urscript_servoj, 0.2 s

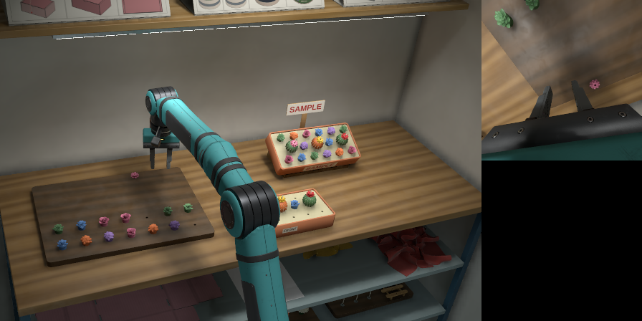R joints -15 26 68 0 86 20, 885 218 95, 0 0 -100, 8 100 0, 38. Base. Camera -756 440 1190, 81 -24 -54, -22 -97 10
servoj([-0.2595, 0.4487, 1.1898, -0.0017, 1.5010, 0.3428])
rq_move(166)
set_base([0.000, 0.000, 0.0000])

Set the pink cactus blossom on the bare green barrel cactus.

servoj([-0.3093, 0.5444, 1.0648, 0.0019, 1.5274, 0.3927])
